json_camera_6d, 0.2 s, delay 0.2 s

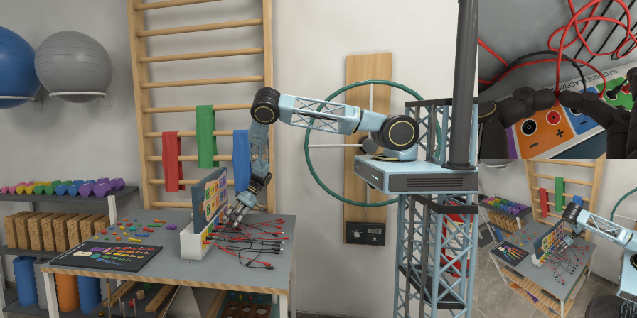R -30 322 1505, -53 83 -17, -12 -28 -95, 3, tips 0 -15 159, 30 98 175, 0 12 162, -30 95 176. Camera 1394, -4 -99 -15
{"arm": {"position": [-0.030, 0.322, 1.505], "rotation": [0.837, 0.486, -0.250, -0.122, -0.278, -0.953], "gripper": 0.003, "thumb": [0.000, -0.015, 0.159], "index": [0.030, 0.098, 0.175], "middle": [0.000, 0.012, 0.162], "ring": [-0.030, 0.095, 0.176]}}

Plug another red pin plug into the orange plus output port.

{"arm": {"position": [-0.041, 0.311, 1.512], "rotation": [0.844, 0.478, -0.244, -0.118, -0.277, -0.954], "gripper": 0.000, "thumb": [0.000, 0.002, 0.147], "index": [0.030, 0.098, 0.176], "middle": [0.000, -0.016, 0.141], "ring": [-0.030, 0.095, 0.176]}}
